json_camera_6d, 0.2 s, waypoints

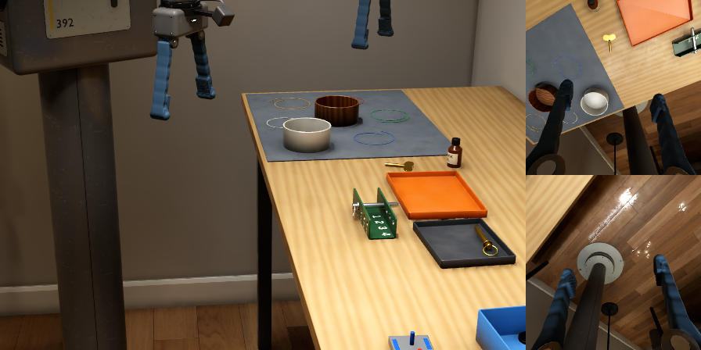R -132 -122 1468, 0 93 36, -48 32 -82, 124. L 227 -284 1801, 0 93 36, -48 32 -82, 124. Camera 667, 0 -93 -36
{"right": {"position": [-0.132, -0.122, 1.468], "rotation": [0.876, 0.174, -0.450, -0.482, 0.315, -0.817], "gripper": 0.124}, "left": {"position": [0.227, -0.284, 1.801], "rotation": [0.876, 0.173, -0.449, -0.482, 0.316, -0.817], "gripper": 0.124}}

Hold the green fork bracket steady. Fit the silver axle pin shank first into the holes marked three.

{"right": {"position": [-0.132, -0.122, 1.468], "rotation": [0.876, 0.174, -0.450, -0.482, 0.315, -0.817], "gripper": 0.121}, "left": {"position": [0.227, -0.284, 1.801], "rotation": [0.876, 0.173, -0.449, -0.482, 0.316, -0.817], "gripper": 0.121}}
